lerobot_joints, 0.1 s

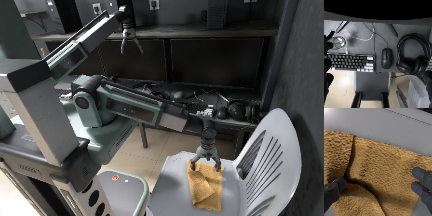R joints 79 70 84 0 -71 -9, 137 -629 692, -1 2 -100, 34 -94 -2, 95, tips 0 -56 146, 12 57 147, -12 57 147. L joints -20 111 248 0 -111 110, 634 -44 1112, 0 0 -100, 0 -100 0, 126, tips 0 75 145, 12 -74 147, -12 -74 147. Torso joints 603. Camera -469 -697 1433, 77 34 -54, 34 -93 -9
{"right_j1.pos": 79.2, "right_j2.pos": 69.5, "right_j3.pos": 83.8, "right_j4.pos": -0.3, "right_j5.pos": -70.7, "right_j6.pos": -9.2, "right_grip.pos": 76, "right_thumb_x.pos": 0.0, "right_thumb_y.pos": -55.6, "right_thumb_z.pos": 145.9, "right_index_x.pos": 11.5, "right_index_y.pos": 56.7, "right_index_z.pos": 147.2, "right_middle_x.pos": -11.5, "right_middle_y.pos": 56.8, "right_middle_z.pos": 146.9, "left_j1.pos": -20.0, "left_j2.pos": 111.4, "left_j3.pos": 248.0, "left_j4.pos": 0.0, "left_j5.pos": -111.3, "left_j6.pos": 110.1, "left_grip.pos": 100, "left_thumb_x.pos": 0.0, "left_thumb_y.pos": 75.2, "left_thumb_z.pos": 145.4, "left_index_x.pos": 11.5, "left_index_y.pos": -74.1, "left_index_z.pos": 146.5, "left_middle_x.pos": -11.5, "left_middle_y.pos": -74.1, "left_middle_z.pos": 146.5, "t1.pos": 603.2}

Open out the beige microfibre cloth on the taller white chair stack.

{"right_j1.pos": 79.7, "right_j2.pos": 71.9, "right_j3.pos": 78.9, "right_j4.pos": -0.3, "right_j5.pos": -73.2, "right_j6.pos": -9.7, "right_grip.pos": 45, "right_thumb_x.pos": 0.0, "right_thumb_y.pos": -28.6, "right_thumb_z.pos": 143.9, "right_index_x.pos": 11.5, "right_index_y.pos": 35.7, "right_index_z.pos": 147.2, "right_middle_x.pos": -11.5, "right_middle_y.pos": 35.8, "right_middle_z.pos": 146.9, "left_j1.pos": -20.0, "left_j2.pos": 111.4, "left_j3.pos": 248.0, "left_j4.pos": 0.0, "left_j5.pos": -111.3, "left_j6.pos": 110.1, "left_grip.pos": 100, "left_thumb_x.pos": 0.0, "left_thumb_y.pos": 75.2, "left_thumb_z.pos": 145.4, "left_index_x.pos": 11.5, "left_index_y.pos": -74.1, "left_index_z.pos": 146.5, "left_middle_x.pos": -11.5, "left_middle_y.pos": -74.1, "left_middle_z.pos": 146.5, "t1.pos": 603.2}
